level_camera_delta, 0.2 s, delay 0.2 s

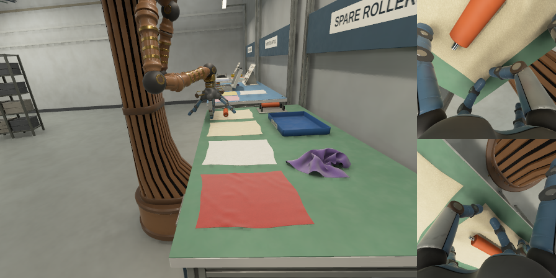R -2 340 1367, 0 100 0, 8 0 100, 30, tips 0 -25 179, 146 0 157, 0 25 179, -146 0 158. L 11 351 1551, 0 100 1, -8 1 -100, 19, tips 0 21 174, 135 0 166, 0 -17 172, -135 0 166. Base. Camera 1186, -2 34 94, 100 7 0

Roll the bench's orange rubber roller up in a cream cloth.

R500500500500500500501t500500500i500500500m500500500r501500501 L500502497500500500514t500506503i510500493m500493505r490500493 B500500500
